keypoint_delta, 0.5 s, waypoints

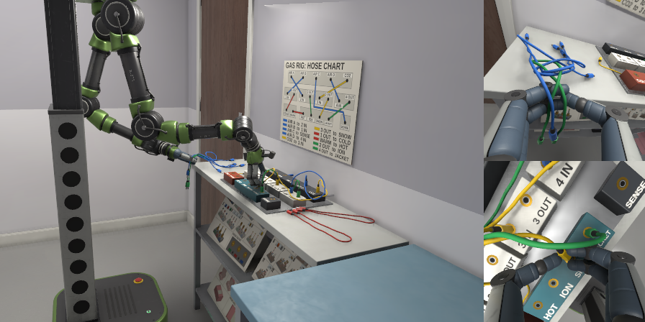R 83 438 1375, 18 97 -15, -45 -6 -89, 6, tips 0 -12 129, 12 11 131, -12 11 130. L -202 444 1737, 89 40 22, 32 -19 -93, 0, tips 0 4 129, 12 -2 131, -12 -3 130. Base. Camera 1334, 1 24 97, 100 -3 0

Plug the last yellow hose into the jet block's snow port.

R501500500497500495502501505t500504498i500496498m500497498 L500500500t500494496i500506497m500505497 B500500500
